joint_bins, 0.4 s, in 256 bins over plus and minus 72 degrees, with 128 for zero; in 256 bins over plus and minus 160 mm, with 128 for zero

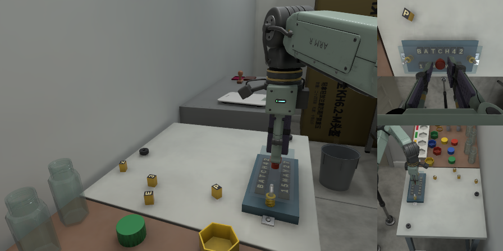R joints -100 106 57 134 55 100 -60, 476 125 92, 0 0 -100, 29 -96 0, 33. Torso joints 476. Base. Camera 319 585 332, 62 -70 -36, -76 -65 -5

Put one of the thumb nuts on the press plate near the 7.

137 136 123 125 120 127 115 86 128 128 128 128
